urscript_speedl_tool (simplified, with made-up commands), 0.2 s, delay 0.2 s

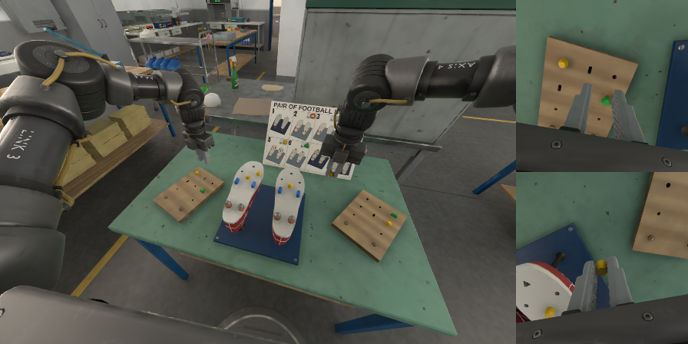R 242 398 397, 1 100 0, 89 0 -45, 14. L -218 456 532, 0 100 0, 85 0 -53, 25. Base. Camera 592, 0 71 71, 100 0 0

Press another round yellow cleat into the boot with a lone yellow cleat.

right: speedl(in_tool([-0.062, -0.202, -0.004, -0.02, 0.00, -0.28]), a=5)
right: rq_move(254)
left: speedl(in_tool([-0.016, -0.103, 0.112, 0.03, -0.02, 0.09]), a=5)
left: rq_move(196)
set_base([0.000, 0.000, 0.00])
